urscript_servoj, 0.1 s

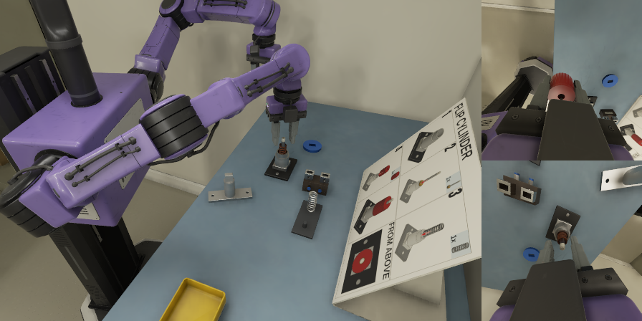R joints 118 -11 71 55 93 107 -81, 507 115 105, 0 0 -100, -96 -29 0, 36. L joints 170 58 26 108 -19 -113 133, 431 348 161, 0 0 -100, 92 -39 0, 44. Torso joints 568. Base. Camera 494 -570 574, -12 77 -62, 99 13 -3
servoj([2.0681, -0.1898, 1.2385, 0.9577, 1.6199, 1.8602, -1.4052]) # right
rq_move(157) # right
servoj([2.9604, 1.0151, 0.4565, 1.8779, -0.3367, -1.9665, 2.3165]) # left
rq_move(137) # left
set_torso([0.568])
set_base([0.000, 0.000, 0.0000])

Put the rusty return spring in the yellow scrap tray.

servoj([2.0275, -0.1777, 1.2356, 1.0024, 1.6082, 1.8003, -1.3523]) # right
servoj([2.9618, 1.0153, 0.4560, 1.8784, -0.3359, -1.9675, 2.3172]) # left
rq_move(164) # left
set_base([0.000, 0.000, -0.0002])
